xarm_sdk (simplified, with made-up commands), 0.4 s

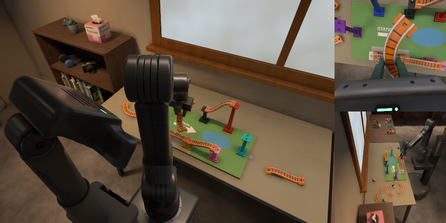R 411 107 1012, 23 9 -97, 19 -98 -4, 29. Base. Camera -217 -216 1706, 61 38 -70, 51 -86 -2
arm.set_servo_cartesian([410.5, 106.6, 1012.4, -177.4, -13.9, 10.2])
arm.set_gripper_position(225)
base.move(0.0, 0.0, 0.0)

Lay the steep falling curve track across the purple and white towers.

arm.set_servo_cartesian([412.1, 182.0, 1007.1, -176.1, -16.9, 27.2])
arm.set_gripper_position(5)
base.move(0.0, 0.2, 0.0)
